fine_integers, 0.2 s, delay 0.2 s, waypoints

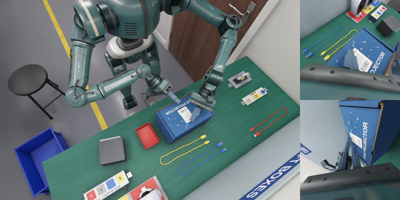R 476 -19 208, 81 40 -42, -46 0 -89, 12. L 574 15 161, 36 -61 -70, -87 -50 -1, 0. Base. Camera 692 -306 897, -37 24 -90, 51 86 2
47568,-1925,20770,-16219,12630,-5738,1226,57401,1497,16089,22432,-12971,9476,0,0,0,0

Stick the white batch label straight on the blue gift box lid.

48176,-2864,20770,-16147,12653,-5878,5226,56782,1630,15689,22434,-13106,9323,40,52,42,-7
